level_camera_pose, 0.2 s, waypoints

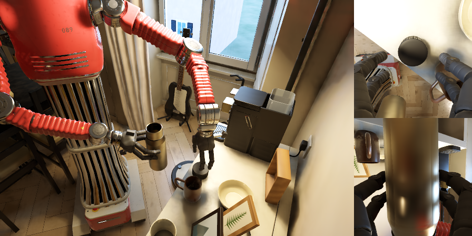R -79 652 619, 94 34 6, -6 0 100, 72, tips 18 -45 146, 18 43 146, -18 42 146, -18 -44 146. L 114 695 593, 0 100 0, 18 0 -98, 82, tips 18 49 147, 18 -49 147, -18 -49 147, -18 49 147. Camera 799, 1 63 78, 100 -1 0
R480663405594534506494500600072t500500500i500500500m500500500r500500500 L529674398500600500518500402082t500500500i500500500m500500500r500500500

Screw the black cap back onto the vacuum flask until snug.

R480663405594534506494500600058t500532493i500453488m500456486r500547485 L529685398500600501518501402078t500496500i500502499m500502500r500498500
